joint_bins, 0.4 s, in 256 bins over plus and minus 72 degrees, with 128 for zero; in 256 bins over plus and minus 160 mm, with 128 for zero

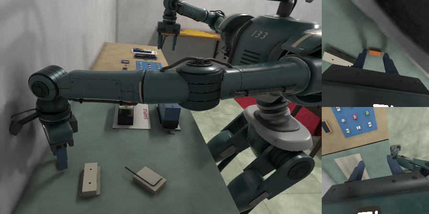R joints 70 100 -55 119 -79 102 -68, 300 -450 181, 0 0 -100, -100 1 0, 64. L joints 85 15 -95 31 -84 80 -136, 650 214 24, 2 -5 -100, 47 -88 6, 47. Torso joints 324. Base. Camera 488 665 417, -16 -87 -46, -99 12 11

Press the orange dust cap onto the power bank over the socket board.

128 128 128 128 128 128 128 149 127 127 128 126 128 127 127 108 128 128 128 128
